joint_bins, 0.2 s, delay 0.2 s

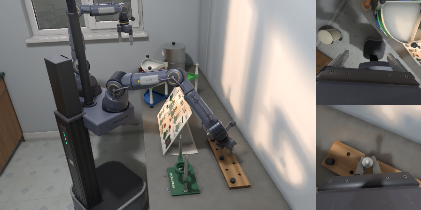R joints 62 59 -32 56 73 54 -109, 334 -763 52, 58 -8 -81, -14 -99 0, 17. L joints -22 13 0 87 -18 89 24, 415 162 444, 0 0 -100, 0 -100 0, 110. Torso joints 584. Base. Camera -685 -1272 936, 61 62 -49, 70 -71 -3

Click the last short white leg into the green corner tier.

117 112 126 146 123 128 125 0 128 128 128 128 128 128 128 255 128 128 128 128
